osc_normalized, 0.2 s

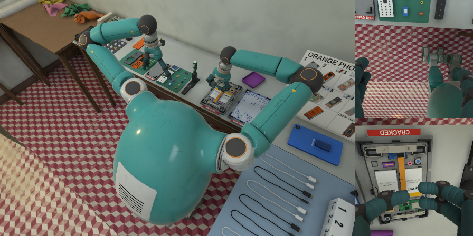R 441 28 83, 8 17 -98, -3 99 16, 11, tips 0 -14 129, 12 13 131, -12 13 131. L 277 279 199, 0 0 -100, 0 -100 0, 126, tips 0 75 145, 12 -74 147, -12 -74 147. Base. Camera -213 -258 827, 42 38 -82, 59 -80 -6

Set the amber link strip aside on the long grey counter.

[-0.002, -0.022, -0.090, -0.181, 0.088, -0.029, 0.84, 0.000, 0.000, 0.000, 0.000, 0.000, 0.000, 0.000, 0.000, 0.000, 0.000, 0.000, 0.000, 0.000, 0.000, 0.000, -1.00, 0.000, 0.000, 0.000, 0.000, 0.000, 0.000, 0.000, 0.000, 0.000, 0.000, 0.000, 0.000]
